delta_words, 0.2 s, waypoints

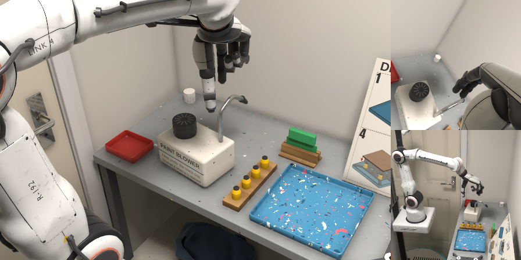R 9 493 856, 1 100 -2, 14 2 99, 100, tips 21 6 177, 33 127 178, 9 127 178, -14 57 94, -30 55 85. Base. Camera 1603, -4 57 82, 100 6 0

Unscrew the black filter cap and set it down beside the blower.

R left 38 down 7 away 40 tipaway 1 ccw 5 open 1t500500500i500500500m500499500r500501500l500501499 B500500500
